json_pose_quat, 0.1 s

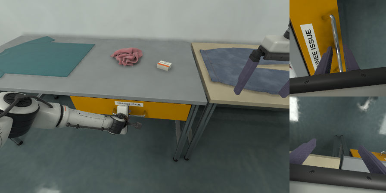R 529 -325 371, 0 0 -100, 0 100 0, 128. L 658 152 41, 74 -1 -67, -67 0 -74, 30. Base. Head 6 43. Camera 152 8 666, 73 7 -68, 10 -100 0
{"right": {"position": [0.529, -0.325, 0.371], "rotation": [0.000, 0.000, -1.000, 0.000], "gripper": 0.128}, "left": {"position": [0.658, 0.152, 0.041], "rotation": [0.286, -0.645, 0.647, -0.289], "gripper": 0.030}, "base": [0.000, 0.000, 0.000], "head": [0.099, 0.750]}

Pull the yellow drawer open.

{"left": {"position": [0.657, 0.152, 0.041], "gripper": 0.000}, "head": [0.097, 0.750]}
